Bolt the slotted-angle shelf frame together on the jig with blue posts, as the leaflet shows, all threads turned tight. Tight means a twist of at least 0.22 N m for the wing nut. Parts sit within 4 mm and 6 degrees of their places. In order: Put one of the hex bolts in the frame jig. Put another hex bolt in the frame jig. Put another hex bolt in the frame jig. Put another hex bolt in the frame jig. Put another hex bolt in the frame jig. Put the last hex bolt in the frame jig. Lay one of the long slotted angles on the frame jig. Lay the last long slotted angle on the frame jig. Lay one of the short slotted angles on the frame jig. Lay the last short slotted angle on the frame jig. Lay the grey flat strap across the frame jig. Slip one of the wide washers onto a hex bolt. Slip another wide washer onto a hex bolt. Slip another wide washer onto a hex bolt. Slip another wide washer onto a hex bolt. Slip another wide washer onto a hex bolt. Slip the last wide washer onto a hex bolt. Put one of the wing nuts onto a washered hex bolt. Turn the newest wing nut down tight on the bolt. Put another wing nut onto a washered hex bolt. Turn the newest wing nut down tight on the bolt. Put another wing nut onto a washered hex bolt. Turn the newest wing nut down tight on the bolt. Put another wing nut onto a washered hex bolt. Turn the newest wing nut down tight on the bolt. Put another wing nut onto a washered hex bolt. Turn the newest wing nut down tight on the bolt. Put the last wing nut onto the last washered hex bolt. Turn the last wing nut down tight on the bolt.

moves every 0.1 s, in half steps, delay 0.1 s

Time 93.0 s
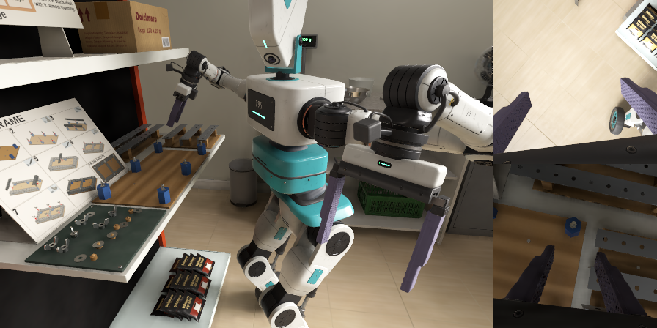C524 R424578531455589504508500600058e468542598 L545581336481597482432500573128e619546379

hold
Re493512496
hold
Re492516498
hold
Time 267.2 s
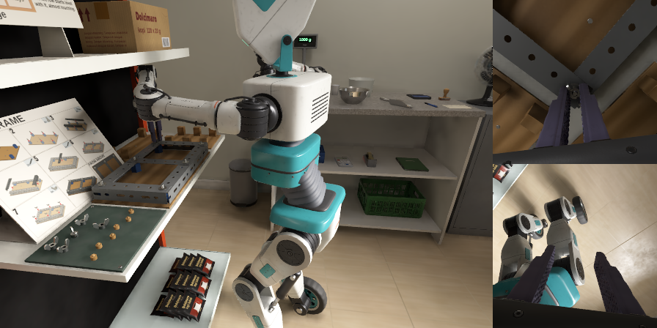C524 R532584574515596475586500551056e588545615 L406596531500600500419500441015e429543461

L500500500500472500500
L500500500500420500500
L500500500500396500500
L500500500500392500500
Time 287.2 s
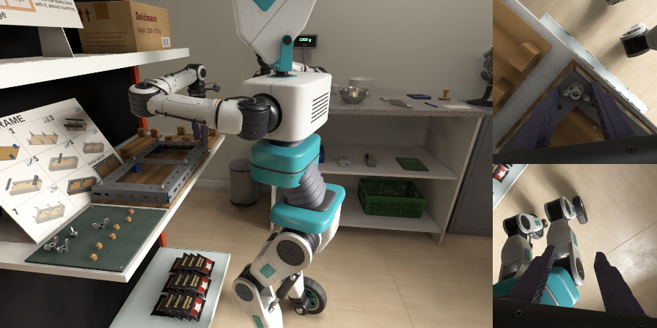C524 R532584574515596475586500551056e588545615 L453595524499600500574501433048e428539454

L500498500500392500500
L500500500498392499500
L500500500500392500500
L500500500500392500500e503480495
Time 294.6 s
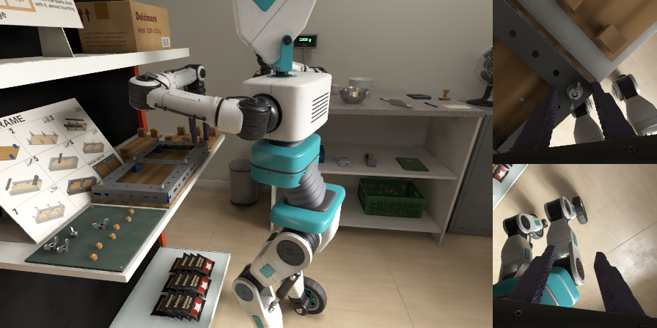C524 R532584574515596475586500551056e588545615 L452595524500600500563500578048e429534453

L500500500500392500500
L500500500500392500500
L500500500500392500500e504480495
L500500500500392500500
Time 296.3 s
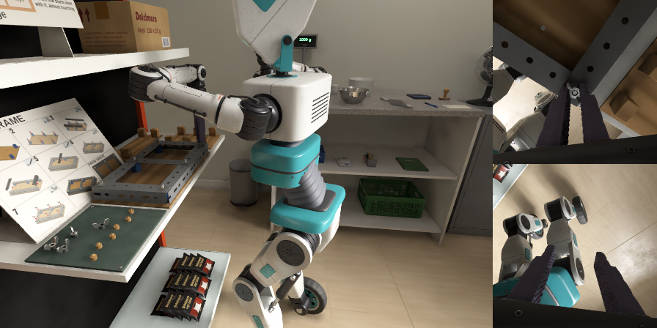C524 R532584574515596475586500551056e588545615 L453595524500600500452500588015e430528453

L499502502502610501500
L499502502502610501500
L498502504500610500500
L498502504500612500500e497512501
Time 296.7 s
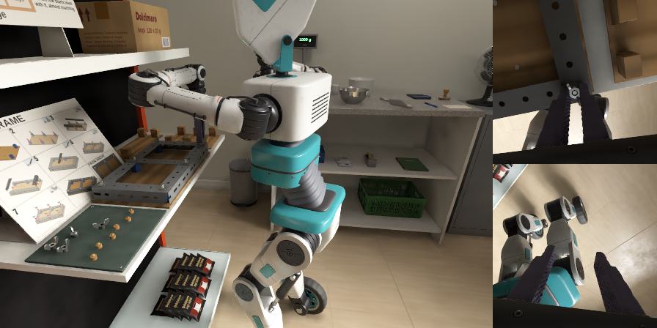C524 R532584574515596475586500551056e588545615 L453595524500600500530500595015e429531453

L498502504502612501500
L498502504502610501500
L498502504502610501500
L498502504503610499500
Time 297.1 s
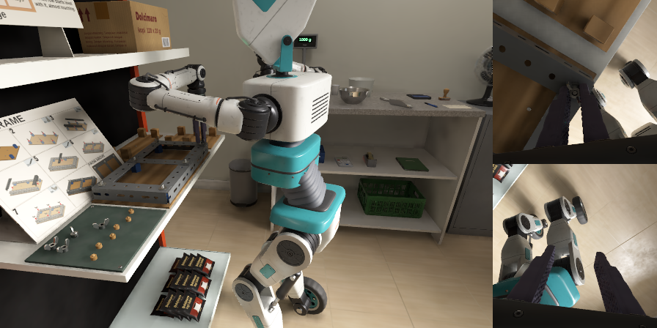C524 R532584574515596475586500550056e588546615 L453595524500600499590500543015e429534454

L498502504503610499500e498510499
L498502504502610501500
L498502504502610501500
L498502504502612501500
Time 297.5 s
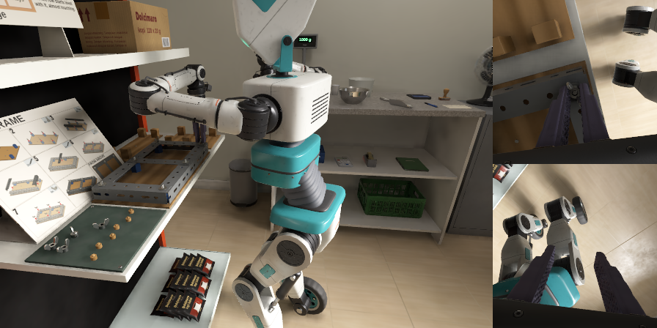C524 R532584574515596475586500551056e588546615 L453595524500600499593500464015e428537454

L500502504503612499500e498508499
L500502504503610499500
L500502504502610501500
L501502503502610501500
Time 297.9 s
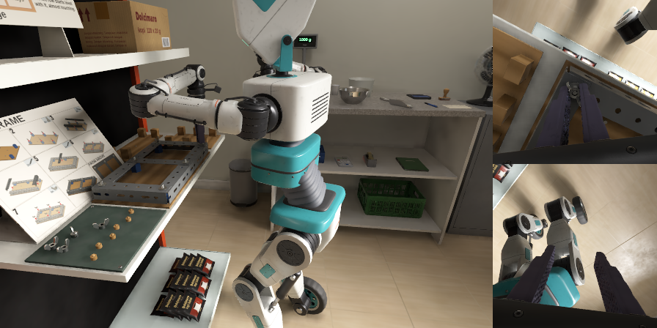C524 R532584574515596475586500551056e588545615 L452595524500600499538499407015e428539454

L501502503503612499500
L501502503503612499500e499506497
L501502503503610499500
L501502503501610498500
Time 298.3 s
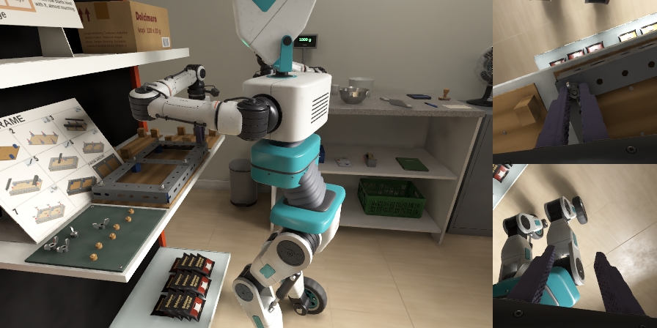C524 R532584574515596475586500551056e588546615 L452595524500600500458500409015e428542455

L501502503500610500500
L501502503502612501500
L499502502503612499500e499504497
L499502502501604498533
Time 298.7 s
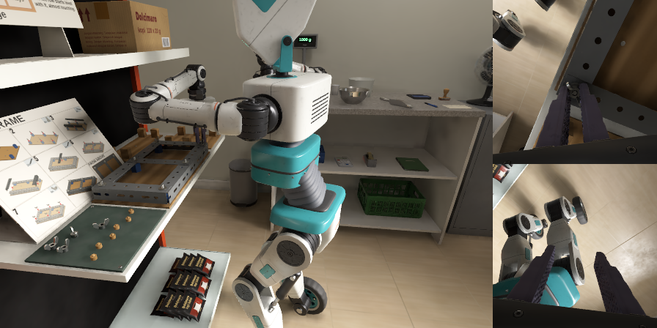C524 R532584574515596475586500551056e588546615 L452595524499600500405499468015e428544455

L499502502500574500500
L499502502500534500500
L499502502500474500500
L500500500500420500500
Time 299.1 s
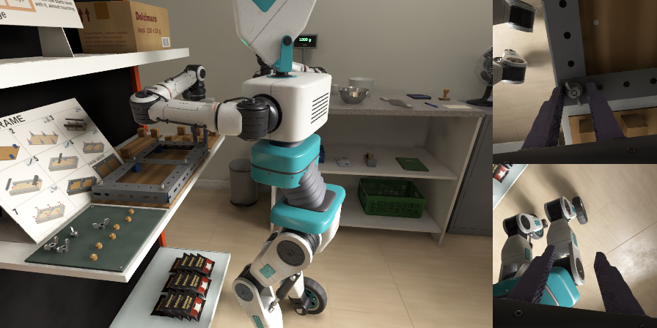C524 R532584574515596475586500551056e588546615 L452596524500600499400500509044e428545456

L500498500500396500500
L500498500502392501500e500488496
L500500500500392500500
L501500498500392500500
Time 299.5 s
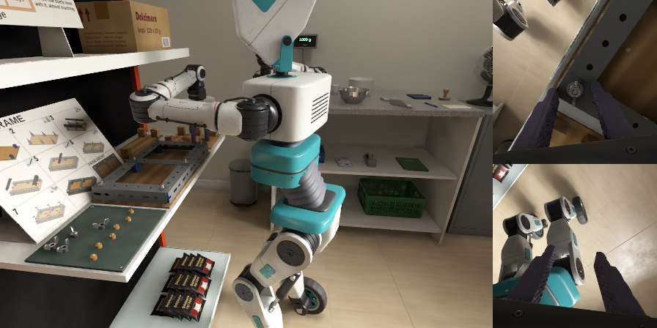C524 R532584574515596475586500551056e588546615 L452595524500600500422500438048e428543455

L500502500500392500500
L500500500500392500500e501488498
L500500500500392500500
L500500500500392500500
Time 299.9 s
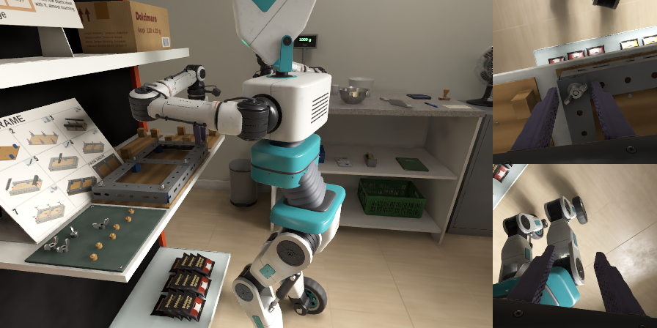C524 R532584574515596475586500551056e588546615 L452596524500600500491500400048e428542455

L500500500500392500500e501488498
L500500500500392500500
L500500500500392500500
L500500500498392499500
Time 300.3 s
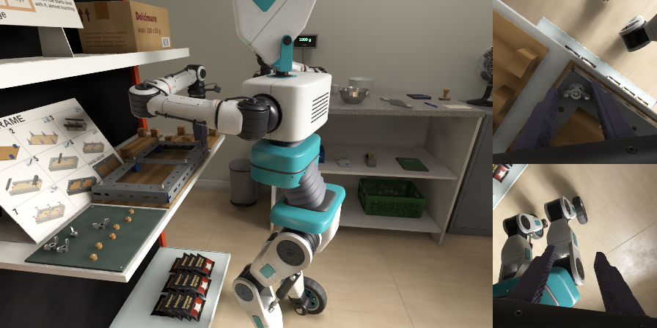C524 R532584574515596475586500551056e588545615 L452596524499600500567501425048e428539454

L500500500498392499500e501488498
L500500500500392500500
L500500500500392500500e501486494
L500500500500392500500
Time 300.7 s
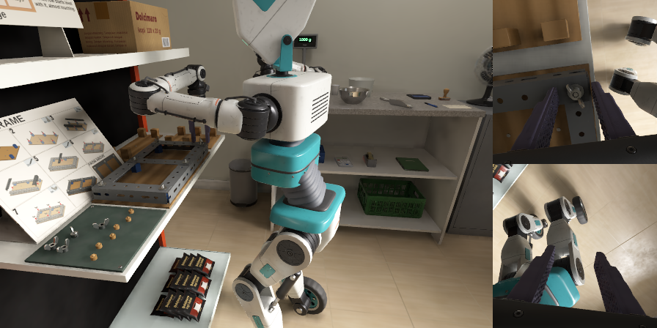C524 R532584574515596475586500551056e588545615 L452596524500600500600500497048e428537454

L500500500500392500500
L500500500500392500500e502486496
L500500500500392500500
L500500500500392500500
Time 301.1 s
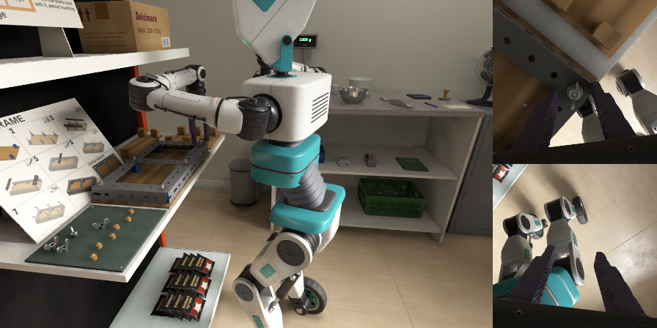C524 R532584574515596475586500551056e588545615 L452596524500600500571501571048e429534454

L500500500501392498500e503484495
L500500500501392498500
L500500500500392500500
L500500500500392500500
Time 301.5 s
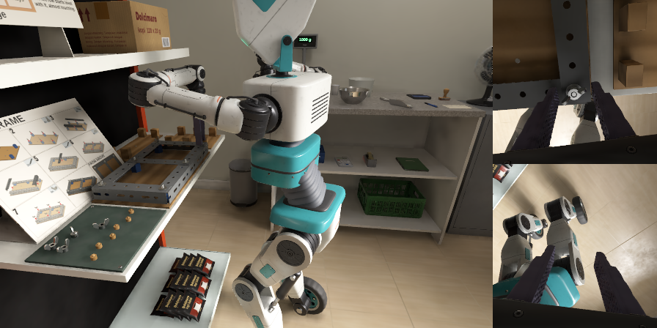C524 R532584574515596475586500551056e588545615 L452596524500600500497500600048e429531453

L500500500500392500500e505480498
L500500500500396500460
L500498500500426500460
L500500500500458500460
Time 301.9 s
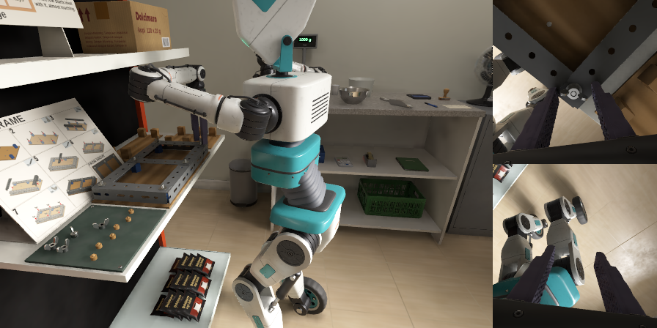C524 R532584574515596475586500551056e588546615 L452596524500600500428500570048e430528453

L500500500500482500500
hold
L499500502500500500470
hold
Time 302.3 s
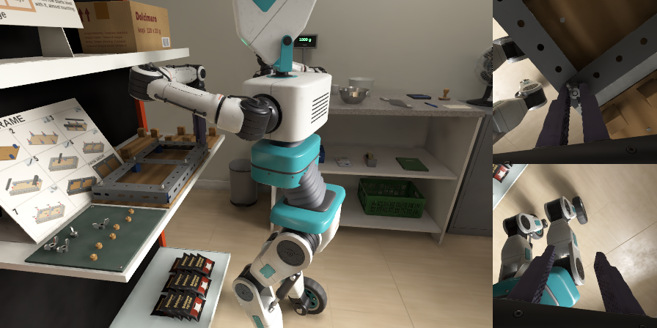C524 R532584574515596475586500551056e588546615 L453596524500600500420500560015e430527453

hold
hold
L499500502502546501500
L499500502502590501500
L499500502502608501500e496514500
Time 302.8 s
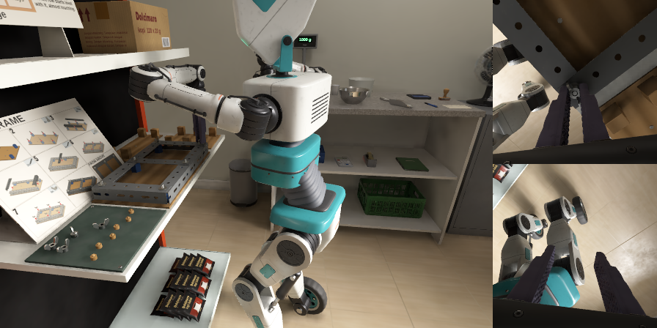C524 R532584574515596475586500551056e588546615 L453596524500600499429500570015e430528453

L497500501500610500500
L497500501500610500500
L498500504502610501500e497514501
L498500504502610501500
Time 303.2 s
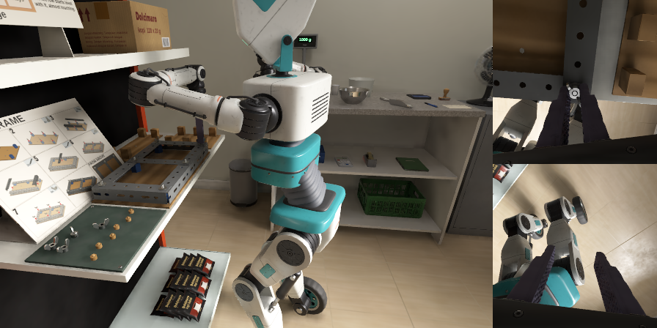C524 R532584574515596475586500551056e588545615 L453596524500600499501501600015e429531453

L498500504502610501500
L498500504502610501500
L498500504502610501500e497512501
L498500504502610501500
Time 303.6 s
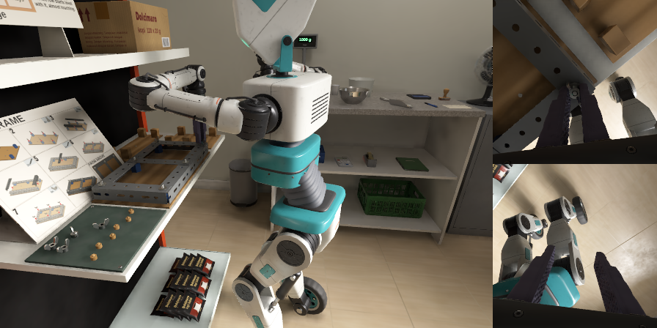C524 R532584574515596475586500551056e588546615 L453596524500600499573500568015e429535454

L498500504502612501500
L498500504502612501500e498510499
L498500504503610499500
L498500504503610499500
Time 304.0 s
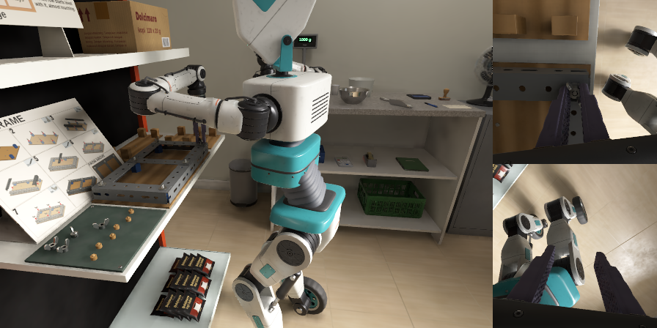C524 R532584574515596475586500551056e588545615 L453596524500600499600500493015e428537454

L498500504502610501500e499508502
L500500504502610501500
L500500504502610501500
L500500504503610499500
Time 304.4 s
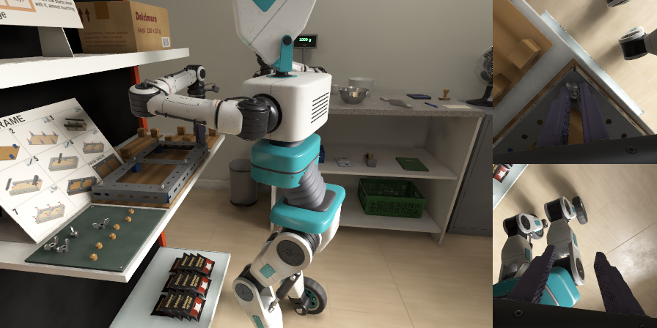C524 R532584574515596475586500551056e588545615 L452596524500600499564499423015e428539454

L501500503503610499500e499506497
L501500503503610499500
L501500503502610501500
L501500503502610501500
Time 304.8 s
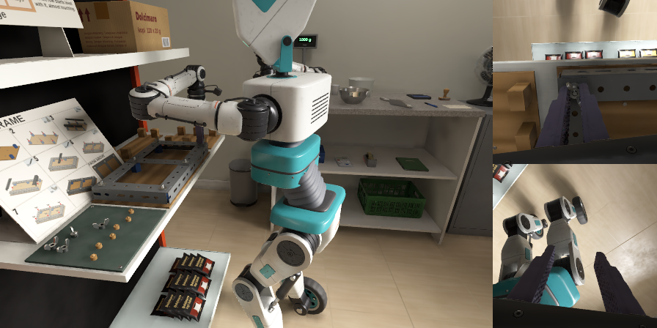C524 R532584574515596475586500551056e588546615 L452596524500600499488499401015e428541455

L501500503501610498500e499508502
L501500503501610498500
L501500503502608501500
L499500502502608501500
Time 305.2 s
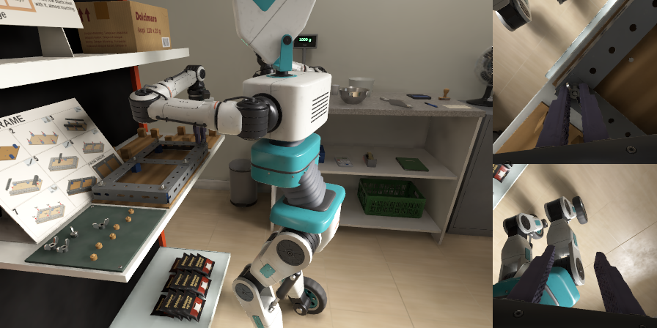C524 R532584574515596475586500551056e588545615 L452596524500600499419500442015e428544455

L499500502500604500533e500502500
L499500502500574500500
L499500502500534500500
L499500502500474500500
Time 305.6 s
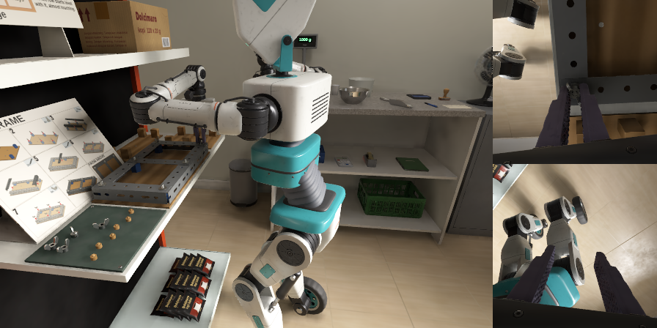C524 R532584574515596475586500551056e588545615 L453596524500600500400500508015e428545455

L499500502500420500500
L500500500500396500500
L501500498500392500500e499488493
L501500498500392500500
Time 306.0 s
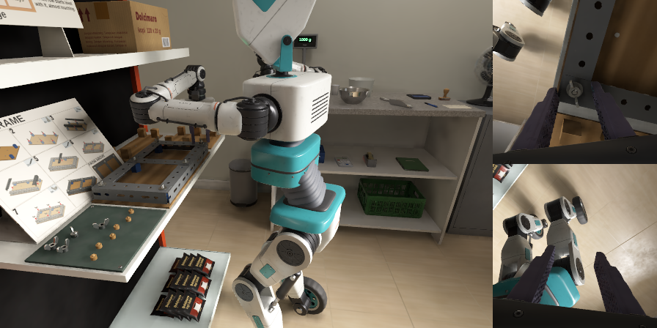C524 R532584574515596475586500550056e588545615 L452596524500600500407500464048e428544456

L500500500500392500500
L500502500500392500500
L500500500500390500500
L500500500500390500500e501488498
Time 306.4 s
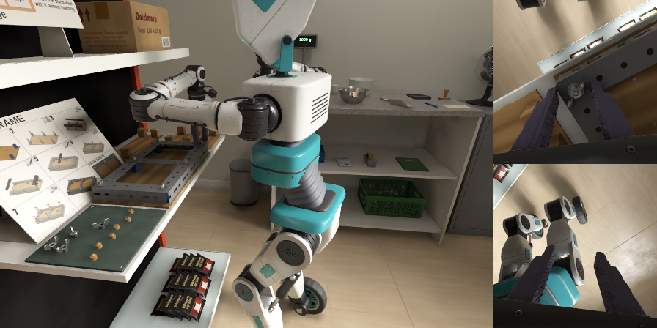C524 R532584574515596475586500551056e588545615 L453596524500600500462500408048e428543455

L500500500500392500500
L500500500500392500500
L500500500500392500500
L498500499498392499500e501488498
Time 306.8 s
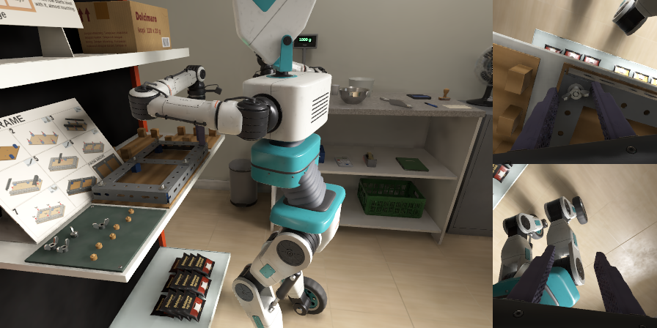C524 R532584574515596475586500551056e588545615 L453596524500600500541500409048e428541454

L498500499498392499500
L500500500500392500500
L502500501500392500500e502486496
L500498500500392500500
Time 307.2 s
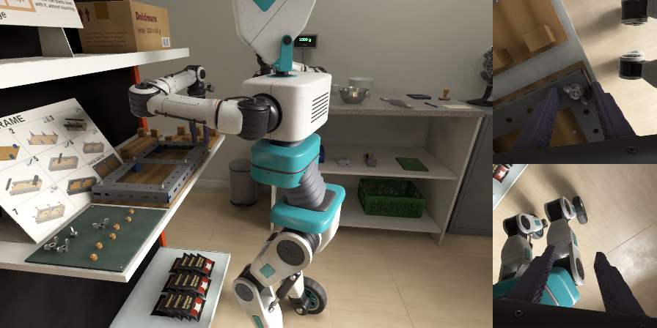C524 R532584574515596475586500551056e588545615 L452596524500600500595500468048e428539454

L500498500500392500500
L500500500500392500500
L500500500500392500500e502484496
L500500500500392500500
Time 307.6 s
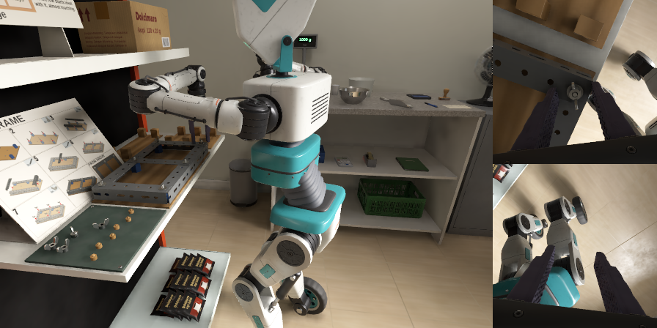C524 R532584574515596475586500550056e588546615 L452596524499600500589500546048e428536454

L500500500501392498500
L500500500501392498500e503488499
L500500500500392500500
L500500500500392500500e504482500
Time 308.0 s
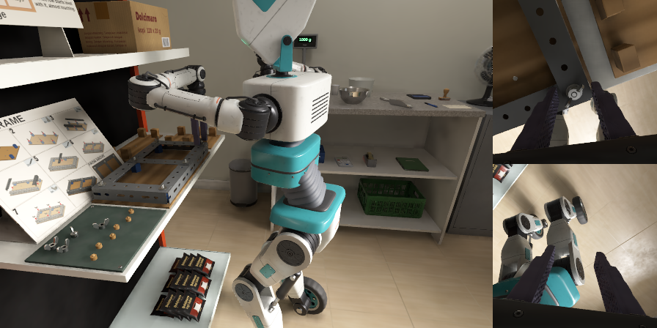C524 R532584574515596475586500551056e588545615 L452596524500600500527500596048e429533453

L500500500500392500500
L500500500500392500500
L500500500501398498460e504484497
L500500500501426498460
